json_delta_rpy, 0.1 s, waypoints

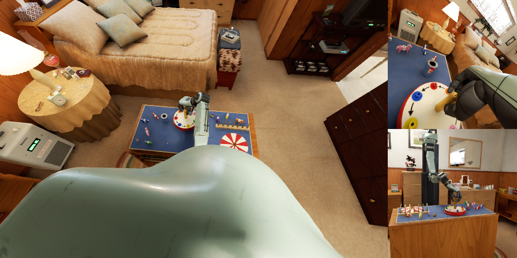R 598 297 895, 3 6 -100, 32 95 6, 27, tips 20 33 149, 31 80 149, 8 79 150, -14 48 79. Base. Head 21 62. Camera 69 23 1696, 45 17 -88, 37 -93 0

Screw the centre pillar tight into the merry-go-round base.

{"arm": {"position": {"x": 0.3, "y": -0.6, "z": -0.1}, "rotation": {"roll": 0.1, "pitch": 0.4, "yaw": 33.5}, "grip": 0.20, "thumb": {"thumb_x": -1.0, "thumb_y": 0.0, "thumb_z": 0.0}, "index": {"index_x": 0.0, "index_y": -4.7, "index_z": 1.0}, "middle": {"middle_x": 0.0, "middle_y": -7.1, "middle_z": 1.0}, "ring": {"ring_x": 0.0, "ring_y": 0.1, "ring_z": 0.5}}, "base": {"forward": 0.6, "left": 0.0, "turn_left": 0.0}, "head": {"pan": -1.0, "tilt": 0.0}}
